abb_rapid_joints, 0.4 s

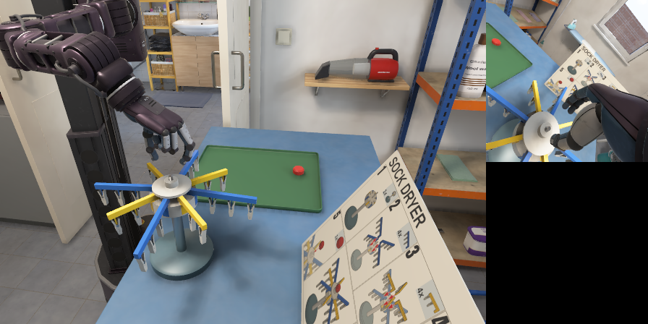R joints 96 118 -92 77 102 -58 -28, 227 -663 259, 0 -2 -100, 95 -30 0, 43, tips 12 11 105, 19 67 105, 5 67 105, -9 34 54, -18 33 49. Torso joints 782. Base. Camera 291 -1194 556, 12 85 -52, 99 -14 -1
MoveAbsJ [96.0,117.7,-92.2,77.2,101.8,-58.2,-27.6], vmax, fine, tool0;
g_MoveTo 43.2;
Set_thumb [12.5,11.4,104.6];
Set_index [19.4,67.1,105.5];
Set_middle [5.3,67.1,105.1];
Set_ring [-8.6,34.3,54.5];
Set_little [-18.3,33.0,48.7];
Set_torso [781.6];
Set_base [0.0,0.0,0.0];

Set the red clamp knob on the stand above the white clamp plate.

MoveAbsJ [95.2,117.4,-91.7,78.3,100.5,-57.6,-25.5], vmax, fine, tool0;
Set_thumb [12.4,10.7,104.6];
Set_index [19.6,67.9,105.1];
Set_middle [5.2,67.0,105.1];
Set_ring [-8.6,34.3,54.8];
Set_little [-17.5,33.1,50.1];
Set_base [0.0,0.1,0.0];
